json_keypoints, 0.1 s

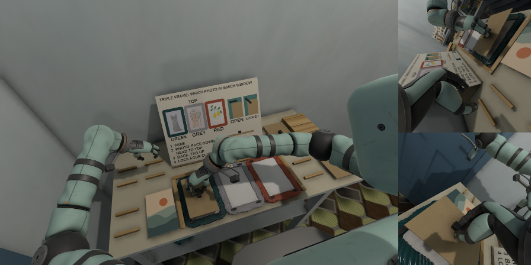R 387 160 55, -7 10 -99, 2 100 10, 10, tips 14 25 104, 18 47 106, 3 49 105. L 549 304 115, 26 0 -97, 1 100 0, 34, tips 13 -16 104, 18 -63 105, 3 -63 105. Base. Camera 82 198 659, 69 -14 -71, -27 -96 -7
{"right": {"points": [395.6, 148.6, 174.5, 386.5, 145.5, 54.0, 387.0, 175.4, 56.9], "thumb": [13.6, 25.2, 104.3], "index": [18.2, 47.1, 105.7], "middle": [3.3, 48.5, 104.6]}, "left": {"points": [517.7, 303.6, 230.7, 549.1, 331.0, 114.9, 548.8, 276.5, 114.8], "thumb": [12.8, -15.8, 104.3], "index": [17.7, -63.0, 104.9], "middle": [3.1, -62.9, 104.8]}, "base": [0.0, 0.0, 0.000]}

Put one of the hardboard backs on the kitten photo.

{"right": {"points": [396.3, 146.0, 174.9, 387.2, 147.9, 54.8, 387.5, 167.8, 56.8], "thumb": [14.5, 34.3, 101.7], "index": [17.4, 39.3, 102.8], "middle": [3.4, 46.6, 103.8]}, "left": {"points": [517.7, 303.5, 230.8, 549.1, 331.0, 115.0, 548.8, 276.5, 114.8], "thumb": [13.2, -15.9, 104.3], "index": [17.8, -62.2, 104.9], "middle": [3.2, -62.2, 104.7]}, "base": [0.1, 0.2, 0.000]}
